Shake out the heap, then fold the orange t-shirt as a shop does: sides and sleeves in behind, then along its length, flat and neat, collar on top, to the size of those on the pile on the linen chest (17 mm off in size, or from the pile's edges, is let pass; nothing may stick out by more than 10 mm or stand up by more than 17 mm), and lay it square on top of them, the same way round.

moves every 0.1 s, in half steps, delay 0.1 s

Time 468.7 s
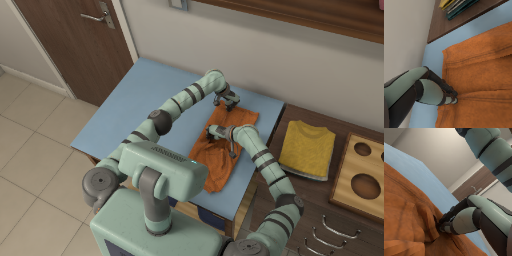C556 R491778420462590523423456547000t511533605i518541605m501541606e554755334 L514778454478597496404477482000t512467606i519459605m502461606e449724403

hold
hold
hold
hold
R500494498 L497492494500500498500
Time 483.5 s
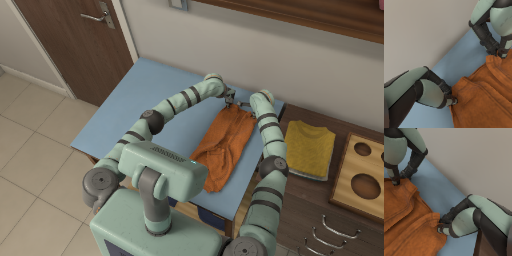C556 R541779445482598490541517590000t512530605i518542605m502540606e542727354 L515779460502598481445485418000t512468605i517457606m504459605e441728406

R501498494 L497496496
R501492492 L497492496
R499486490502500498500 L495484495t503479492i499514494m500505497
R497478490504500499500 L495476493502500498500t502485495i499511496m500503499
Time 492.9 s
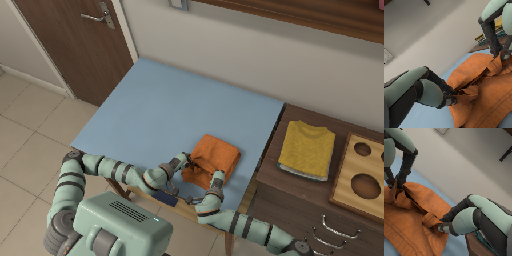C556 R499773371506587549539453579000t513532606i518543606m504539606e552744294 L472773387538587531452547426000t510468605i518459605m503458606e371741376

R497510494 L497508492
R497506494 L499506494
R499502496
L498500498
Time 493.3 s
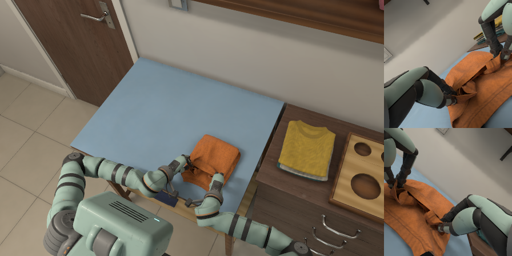C556 R498775370506587549539453579000t513531606i517543606m504539606e551746294 L471775386538587531452547426000t510468605i518459605m503458606e371743375

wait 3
L500496498
hold
hold
R497496492496502501500t500510496i500493497m500498498 L497494492494500501500t503490497i500505498m500501499
R494494487492502503500t499495500i501509502m499514502e499496506 L494492487492500503500t502505500i501489502m500487501
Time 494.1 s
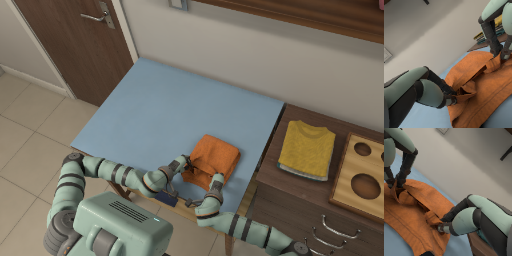C556 R498775370506587548539453579000t513531606i518543606m504539606e551746294 L471776386538587530452547425000t510468605i518459605m503458606e371742375

R493492489494500503500t499476500i500524502m499530501 L493492489494500503500t502524500i500473502m500475501
R495492491498500502500t499469499i500533500m500538500 L495492493t502532500i500464501m500468500
R497492494i499524499m500526498 L497490494t501527499i499470498
R497492494i499516497 L497492494i499484497m500486498
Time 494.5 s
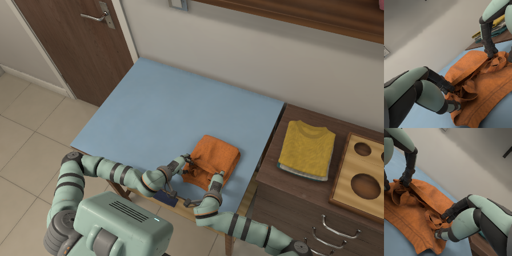C556 R497775368505589545541457581048t513509606i518568607m503571607e551745294 L470774384536589527452543424047t512491606i518432608m503430607e370742375

R497492494m500504498 L497492494
R497492494 L497492494t500501500i500499500m500504500
R497492492i500501500 L497492494502500500500t500494501i500504501m500508500
R497492492 L497492494t500500499i500499500m500499500
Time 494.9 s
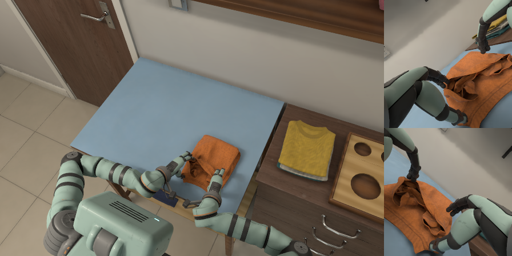C556 R496773367505589545541457581065t512501604i517579605m503578605e551746294 L469773383536589527451543424064t513500605i518422606m503424605e370741375

R499492496504500499500 L499492494502500498500t500501500i500499500
L499494496504500497500
R500496498498500500500 L500496498498500500500t500502500e503492504
R500496498492500503500 L500496500491500505500
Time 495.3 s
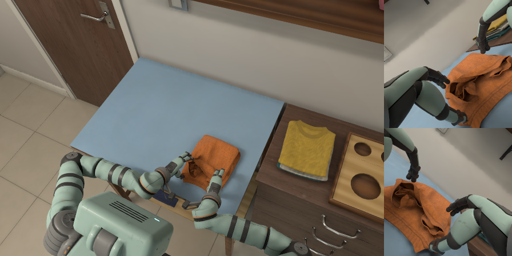C556 R496773367505589546540456580065t512500604i517579605m503579605e551746294 L469772383537588529452545425065t513500605i518422606m503422605e370741375

R500494500489500505500 L500496500489500509500
R500494500489500507500 L500496498489500507500
R498496498491500505500 L501494496491500505500
R498496498491500505500 L501496496493500505500
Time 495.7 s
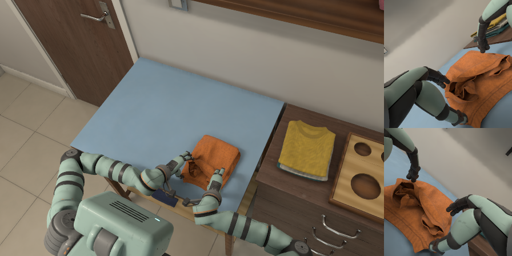C556 R496772367502592540542463583065t512500604i517579605m503579605e551745295 L469772383533592522450537422066t513500605i518422606m503422605e370739376

R500496498491500505500e501486504 L500496498493500505500
R500496498494500503500 L500496500493500505500
R500496498494500501500 L498496498494500503500
R500498498494500503500 L498496498496500503500
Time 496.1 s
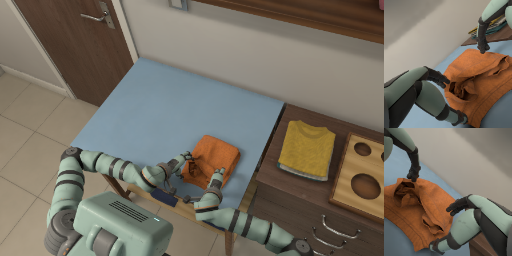C556 R496772366499594533543470585065t512500604i517579605m503579605e552743295 L469772383529594516449530419066t513500605i518422606m503422605e371736377

R498498498496500503500 L500496498496500503500
R500496498496500501500 L500498498496500503500
R500496500
R500496500 L502496500
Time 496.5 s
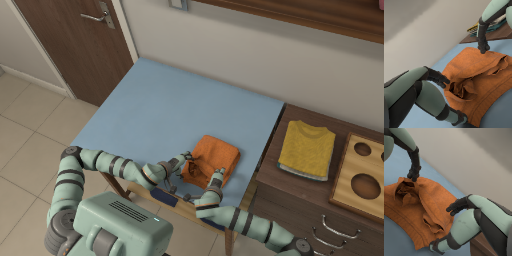C556 R496772366498595530543474586065t512500604i517579605m503579605e552742296 L468772382527595513448526419066t513500605i518422606m503422605e372735378

R500496500500500502500 L502496500500500500500
hold
R500498498
hold
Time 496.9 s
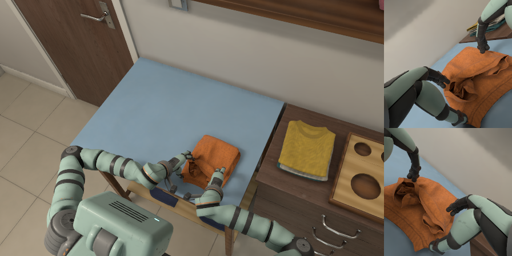C556 R496772367497596529543475586065t512500604i517579605m503579605e552742296 L469772383527595513448526418066t513500605i518422606m503422605e372735378

hold
L502498502
L503498504498500502500
R499498496 L507496507
R499500496498500500500 L509498509498500502500
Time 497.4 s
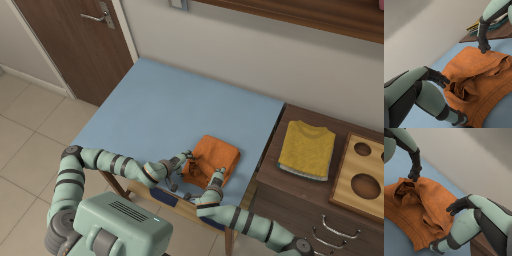C556 R496773367497596529543475586065t512500604i517579605m503579605e552742296 L470772384526596512448525418066t513500605i518422606m503422605e373735378

R499500496 L507500509496500503500
R499498496 L505500507493500505500
R497500494498500502500 L504504503491500507500
L504506501489500509500
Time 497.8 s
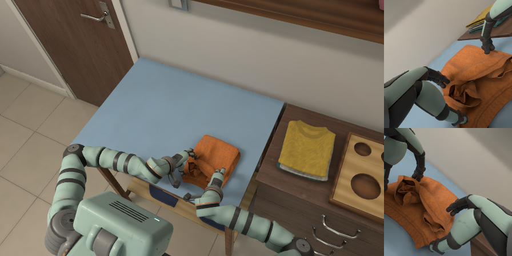C556 R496773366497596528544476587065t512500604i517579605m503579605e552742296 L471774386523597507447518417066t513500605i518422606m503422605e375734379

R499500496498500502500 L502504498489500507500
R497500494498500502500 L501502494491500505500
R497500494496500501500 L496500487494500503500
R497500494 L490498485
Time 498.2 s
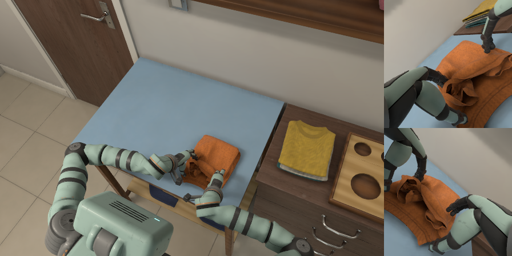C556 R495774365496597526544479587065t512500604i517579605m503579605e552743296 L471775385519598500447510416066t513500605i518422606m503422605e376733379

R497502494498500502500 L488498482498500502500
R499502494498500502500 L490500483
R499502496 L490500483
R499502496 L488500482502500498500
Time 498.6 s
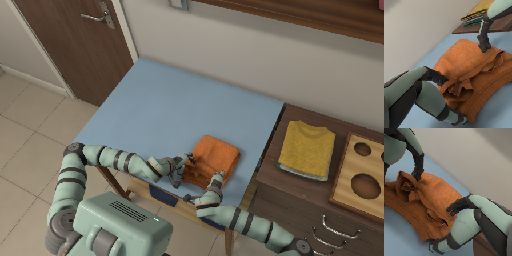C556 R495775364495597524544480588065t512500604i517579605m503579605e552743295 L469775381518598499446509416066t513500605i518422606m503422605e375733379

R499502496 L490502485504500499500
R497504496 L492502485504500499500
R497504496 L494502487506500497500
R499502496 L493502491509500495500e492506497
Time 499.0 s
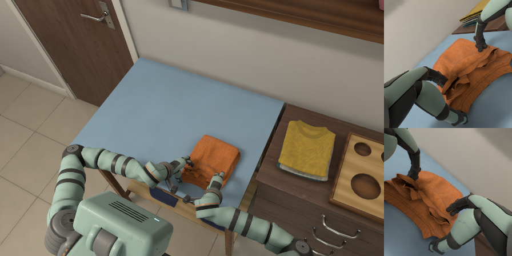C556 R495776364495597524544481588065t512500604i517579605m503579605e551744295 L467776379519598502447512416066t513500605i518421606m503422605e374734378

R501502496 L495502495507500495500
R500500498 L499502496505500495500
L501500496504500497500
R498498498
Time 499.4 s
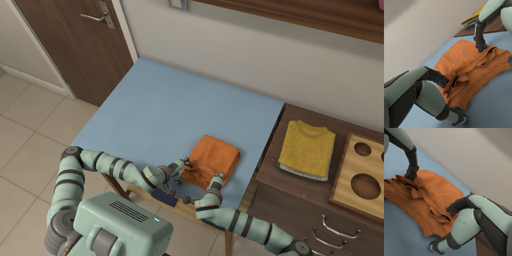C556 R495777364495597524544480588065t512500604i517579605m503579605e551744295 L466777378523597507447518417066t513500605i518421606m503422605e372736377

hold
hold
R500498498502500498500t500504500i500498500m500497500 L500498500502500498500t500498500i500501500m501503500
R502498500506500497500t500510500i500492500m500491500 L500498502506500497500t500492500i500507500m501509500
R502498502508500497500t500513500i500489500m500488500 L500498502509500495500t500489500i500510500m500512500
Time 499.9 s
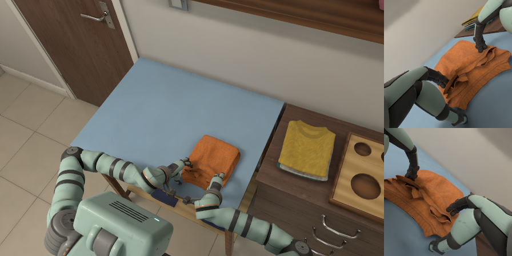C556 R495777364495597525544480588064t512501604i517578605m503578605e551745295 L466777378524597508447520417065t513500605i518422606m503422605e372737377

R502500502509500495500t500513500i500489500m500488500 L502500500509500495500t500489500i500510500m500512500
R502500502509500495500t500511500i500489500m500488500 L502500502507500495500t500490500i500510500m500511500
R502498502506500497500t501503500i500498500m500499500 L502498502506500497500t500490500i500510500m500505500
R504496503506500497500t501510498i500493499m500497499e502494500 L502496502506500497500t500497500i500506500m500504500
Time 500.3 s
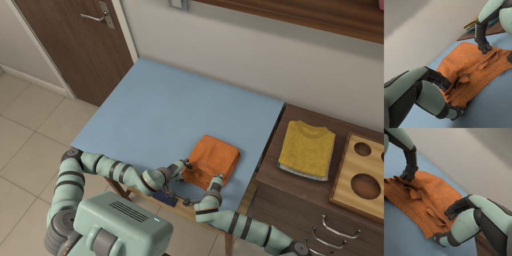C556 R495778365498595531543472586034t512517604i517564606m503562605e551746294 L467778379528595514448527419038t513486605i518435606m504438605e371739376

R504496503506500497500t502517496i500489498m500495499 L502498502506500497500t500497500i500505500
R502498502506500497500t501518496i500488498m500493499 L501498504507500495500t500497499i500504499
R502498502508500497500t501513497i500491498m500493499 L502498502507500495500t501489498i500509498m500504499
R502498502509500495500t500506499i500495499m500495499 L502498502507500495500t501483496i500513497m500507499
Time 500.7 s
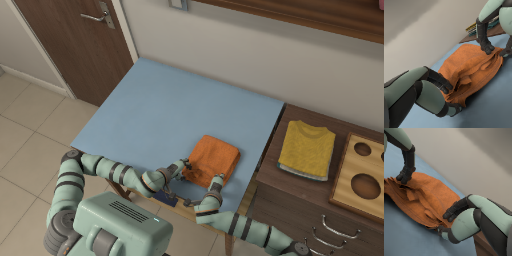C556 R496778366501593536542467584010t514532601i517553604m503558604e551746293 L467778381530593519449533420028t513481604i518442605m504440605e370740375

R502498500509500495500t499499501i500499500m500497500 L502498502509500495500t501487497i500509498m500505499
R500498500511500495500t499496502i500501501 L502498502511500493500t500495499i500504499m500504499
R500498500511500495500t499494502i500502501 L502498502511500493500t499502501i500500501m500502500
R502498500506500497500t499495502i500502501m500499501 Lt499504502i500499501
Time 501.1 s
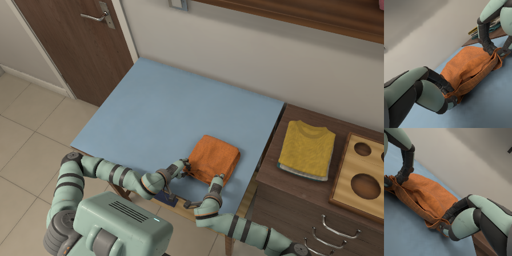C556 R497778367504591542541460582006t514534601i517551604m503554604e551747293 L468778382534591524450539422007t514469602i518451603m504446604e370742374

Rt499496502 L500498498502500498500t499504502
Rt500497501m500500501
hold
Lt500501500i500500501m500501501
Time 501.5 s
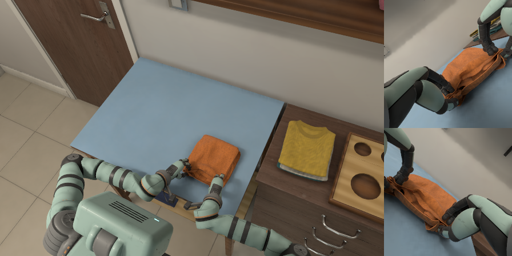C556 R497778367505589544541458581013t513527604i517553604m503554605e551748292 L468778382536590527451542424012t513474604i518450605m504447605e369743374

Lt500501500
Ri500501501
Rt500499501 Lm500501500
hold
Rt500498500i500501500 Li500499500
R498494498504500499500t500495500i500504500m500504500 L498496498504500497500t500505500i500494500m500495500
R499494496506500497500t500489500i500509500m500509500 L498494498507500495500t500510500i500488500m500489500
R499494496506500497500t500488500i500510500m500511500 L499494496507500495500t500511500i500486500m500487500
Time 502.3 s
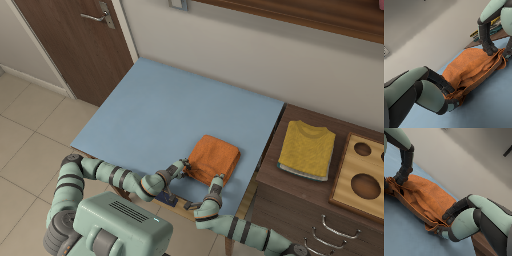C556 R497778367505589546540456580017t513525604i517555605m503554605e551748292 L468778382537589528452544424015t513475604i518449605m504447605e369744374

R498494498508500497500t500491500 L501494496506500497500t500508500
R498494498509500495500 L500494498508500497500
R498494498507500495500 L500494498509500495500
R498494498506500497500e502498502 L500494498507500495500
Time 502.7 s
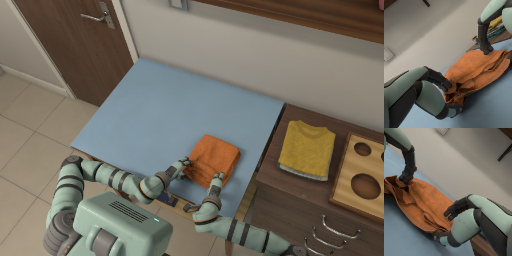C556 R497777367508586551539450577038t513514604i517565605m503565605e550750292 L468777382539586533453550427038t513486604i518435605m504435605e368746372

R501496496508500497500e502498502 L500496498507500495500e500500500
R501496496508500497500 L501496496507500495500
R500496498508500497500 L501494496507500495500
R498496498507500495500 L500496498507500495500
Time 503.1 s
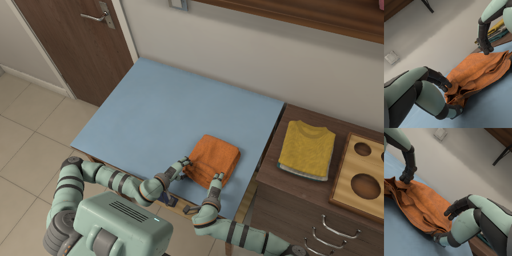C556 R497776367510583555538445575039t513513604i517565605m503565605e551750292 L468776382542583537455555429039t513486604i518435605m504434605e368746372

R498498498506500497500 L498498498506500497500
R500500498504500499500
L500498500
hold
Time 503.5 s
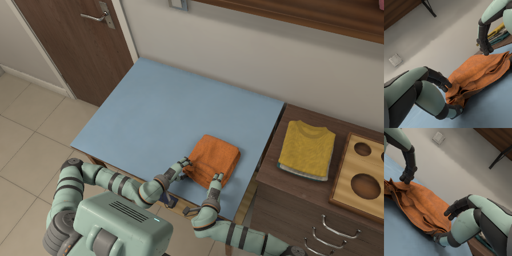C556 R497776367512580559536441572039t513513604i517565605m503565605e550751291 L468776382544580540456559432039t513486604i518435605m504434605e368747372

hold
R500498500t500502500i500498500m500498500 Lt500498500i500501500m500502500
R502498500t500505500i500495500m500495500 L502498500t500495500i500505500m500505500
R502498500t500505500 L502500502m500505500
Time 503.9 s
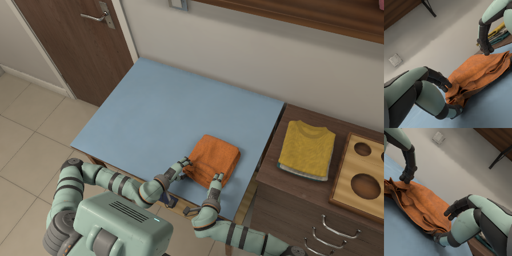C556 R497777367512580559536441572037t513514604i517564605m503564605e550750291 L468776382544580540456559432037t513485604i518435605m504435605e368747372

R504500503t500502500i500499500m500498500 L502500502t500496500i500505500m500504500
R504500503t500505499i500497499m500499499 L502500502t500494499i500504499m500502499
R502500502t500501500i500499500m500498500 L502500502t501487497i500508498m500504498
R502502502t500503500i500497500m500499500 L501500504t501482495i500511497m500506498
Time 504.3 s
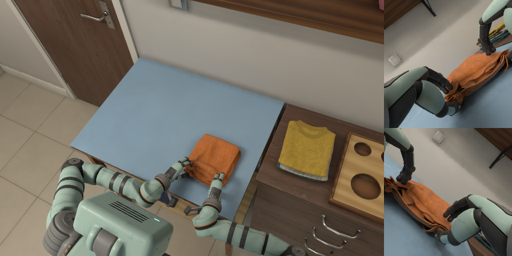C556 R498777368512580559536441572028t513519604i517560605m503561605e551750291 L469777383544580540456559432025t513479604i518442605m504440605e368748372

R502502502t501509499i500493499m500497500 L501500504t501487497i500508498
R502500502t500500501i501500500m500499500 L502500502t500495499i500503500m500503500
R502500502t500501500i500499500m500499500 L502500502t500502502i500499501m500501501
R502500500t500504499i500497500m500497500 L502500502t499504502i500499501
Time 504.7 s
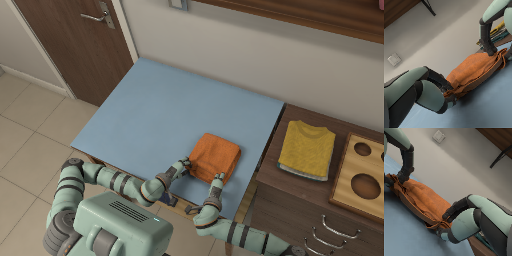C556 R498778369512580559536441572023t513522604i518557605m503559605e551750291 L470778384544580540456559432008t514467601i518449603m504446604e368747372

R502500500t500503499i500497500m500498500 Lt499505502i500499501
Lm500501501
Rt499499500m500499500 Lt500503501i500499501
Lt500502501
Rt499498501i500501500
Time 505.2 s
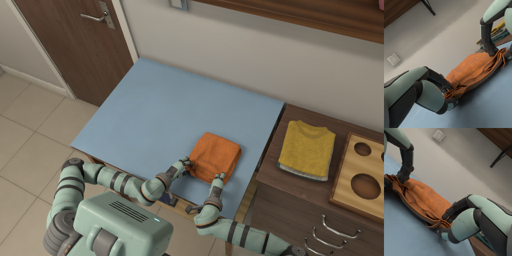C556 R498778369512580559536441572018t513524604i518554605m503556605e551750291 L470778385544580540456559432014t513473604i518447605m504446605e369748372

Lm500501500
hold
R500496498498502500500
R500494500485502506500t500498500i500502500m500501500e503484508 L502496502496500503500t500503500i500498500m500498500
R500492500474500513500t500495500i500504500m500504500 L501494504491500507500t500506500i500494500m500494500
R502490500478500511500t500494500i500506500m500505500 L501492504487498508500t500509500i500492500m500492500
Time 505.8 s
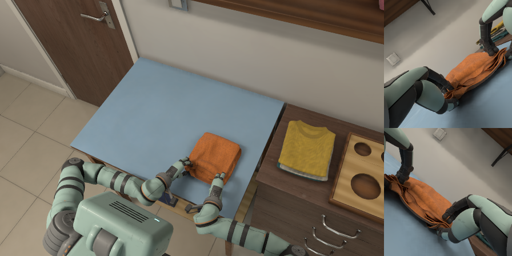C556 R498778370510584553539448576020t513523604i518556605m503556605e551747293 L470778385543582538455556430016t513475604i518446605m504446605e369746373

R500492500485500508500t500495500 L502494502485500510500
R500496500485500508500 L502496500480500513500
R502498502483500508500m500501500 L502496500476500515500e516468518
R502498502481500510500 L502498500476500517500
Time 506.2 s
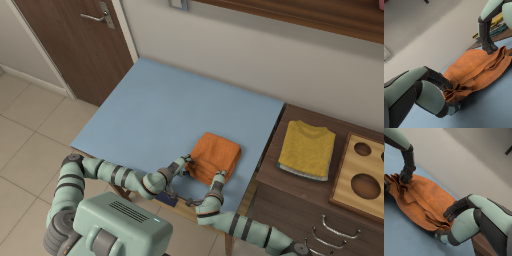C556 R498778369504591542542460582030t513518604i518561605m503561605e552745293 L470778386536589529452544424029t513481604i518439605m504439605e370743374

R500498500478500511500e505478511 L502498500476500517500
R500498500478500511500 L500498498478500513500
R502500500481500510500 L500498498480500511500
R502500500483500508500 L500500500482500512500
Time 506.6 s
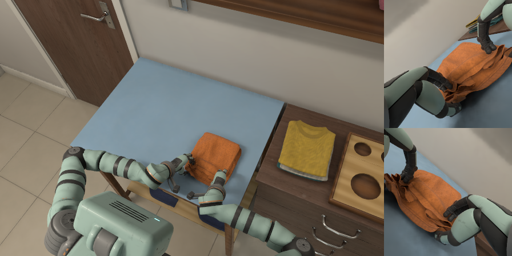C556 R498778370496596527544477587031t513517604i518561605m503561605e552742296 L470778385526596512448524418031t513482604i518439605m504439605e373736378

R500498500485500508500 L502500500485500510500
R500498500489500505500 L502498500491500507500
hold
Rm500501501 L498500498
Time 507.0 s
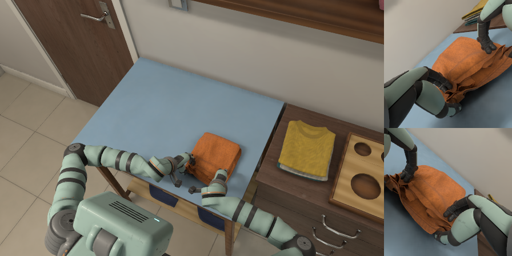C556 R499779370491598516545490589031t513517604i518561605m503561605e552739297 L470778385519598501447511416032t513483604i518438605m504438605e376733379

hold
hold
R500504498502498500500t500502500i500499500m500498500 L500504500t500498500i500502500m500502500
R502506500t500505500i500496500m500495500 L502508502498500500500t500495500i500504500m500505500
R502506502 L502508502
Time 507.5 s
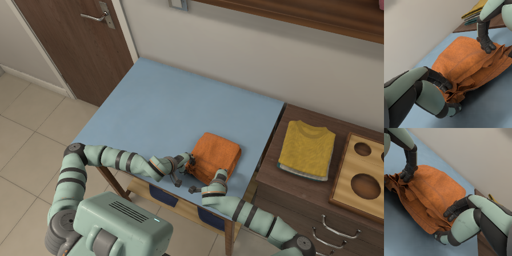C556 R499779370491598517544489589030t513518604i518561605m503561605e552739297 L470779385519598501447511416031t513482604i518439605m504439605e376733379

R501504504t500504500i500497500m500496500 L502508502500500500500i500504500
R501504504502500500500t500503500i500496500m500496500 L504508503502500498500t500497500i500504500m500499500
R501504504504500499500t500503500 L504506503503500496500t500497500i500504500
R502504502508500497500t500503500i500497500m500497501 L502506502509500495500t500497500i500504500
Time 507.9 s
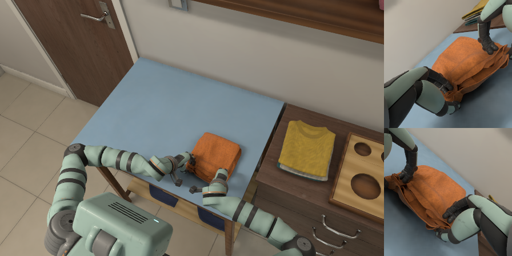C556 R499779371492598518544487589021t513523604i518556605m503556604e552740296 L471779386520598502447513416023t513478604i518443605m504443604e376734379

R502502502515500494500t500504500i500497500m500497501 L502506502515500492500t500497500i500504500
R502502500524500489500t500504500i500497500m500497501e499516492 L502504500522500487500t500496500i500504500
R500502500530500486500t500505500i500497501m500497501 L500504500527500481500i500504500
R500502500526500487500t500505500i500497501m500497501 L500504500524500483500t500497500i500504500e488528486
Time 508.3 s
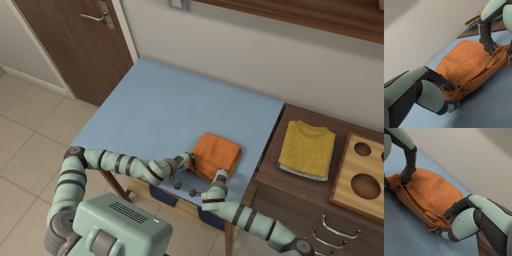C556 R500779372497596529543475587014t513525605i518552605m504552604e552742295 L471779387527596513448525418019t513475604i518447605m504441604e374737377

R500500500519500490500t499505500i500495500m500496500 L502504500518500488500t499497500i499505500
Rt499505500i500493500m500495500 L502502498511500493500i499505500m500499501
Rt499506500i500493500m500494500 Lt499498501i500506500
Rt499506499i500493499m500494499 Lt500498500i500507499
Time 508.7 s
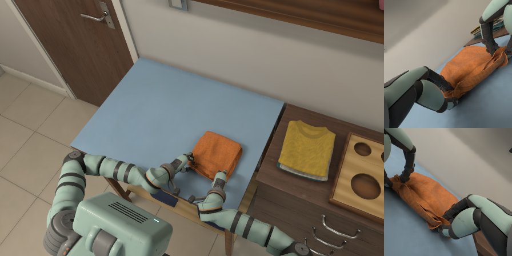C556 R500779372503590543540460582007t513529605i518548606m503549606e552746293 L472779388535590525451540423013t513471604i518450606m504440605e372742375

R500500498t499506499i500491498m500493499 Lt500497500i500508499
Rt500508498i499493498m500496498 Lt500496500i500508499
Rt501516495i498489496m500494497 Li500503499
Rt502523491i498485494m501491495 Lt500496499i499507498m500503500
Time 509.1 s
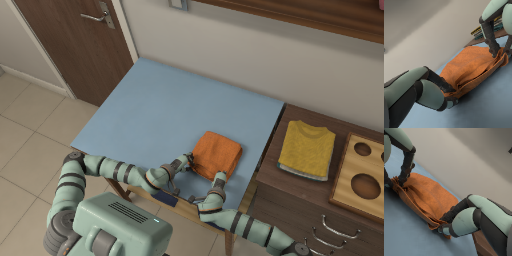C556 R500779372503590543540460582003t513529606i519544606m503547607e552746293 L472779388535590525451541423011t513470605i518453607m504439606e372742375

Rt502524490i498485493 Lt501488496i498512496m500506499
R500500500 Lt502481492i498517493m500508497
Rt503524490 Lt502479492i498517493m500507498
Lt502480492
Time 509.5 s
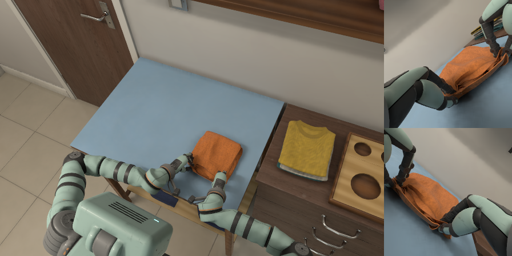C556 R500779372503590543540460582001t513530606i519543606m504546606e552746293 L472779388535590525451541423007t513469605i517455606m504444605e372742375

Ri496487494
Lt502480491i498518492
Lm500503499
Lt502480492
R500500500498500500500t502522491i496488495 L500500500498500502500t502481492i498517493m500502499
R500500500489502505500t501511496i498498499m499501499 L500500500489500509500t501491496i500507497m500497500
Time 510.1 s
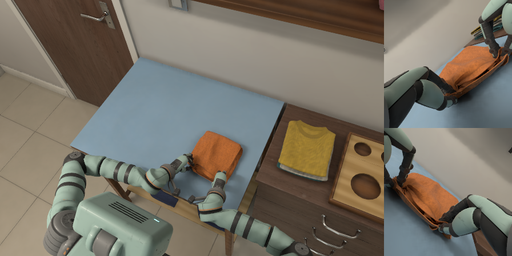C556 R500779372503590543540460582000t513531605i520542605m504546606e552746293 L472779388535590525451541423005t512468604i518455606m504447604e372742375

R500498500481502510500t500491499i497515501m499514500 L502500500482500514500t500510500i500488500m500489501
R498498498476500511500t500480499i498526501m500518500 L502498500478502515500t500522500i500479499m500485501
R498498498478500511500t500476499i500527499m500522499e502478512 L500498500478502515500t500524500i499476498m500485501
R498496498485500508500i497524497m500518499 L500498498480500511500t500524499i498479497m500489500
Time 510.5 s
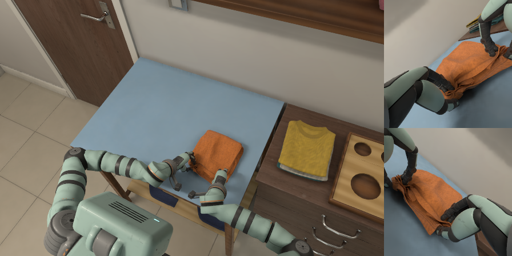C556 R499779372497596528543476587031t513518604i519562606m504563605e552742296 L472779388525596510447522418032t513480604i519438606m504433605e375736378

R500498498489500507500t499486500i498510499 L499500496485500508500t500520499i498486498m500496500
R500498498491500505500t499490500i499502500m500502500 L499500496491500505500t500517499i499497500
R498498498492500503500t499492500m500498501 L499500496496500503500t500512499i500503501
R497500496494500503500i500498500m500497500 L499500496496500503500t500507500m500502501
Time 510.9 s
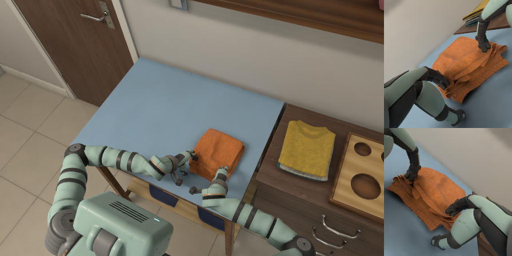C556 R499779371493598521544484588052t513507604i518572605m503573605e552740296 L471779387520598503446514417057t513497603i517427604m504428605e376734379

R499498496496500501500m500498500 Lt500502501i501503501
R499498496496500501500t500499500i500499500m500498500 L499498496498500502500t500496501
Rt501502500 L499498496498500502500t500491501m499503500
R499498496498500502500t501505500 L499500496498500502500t500492501
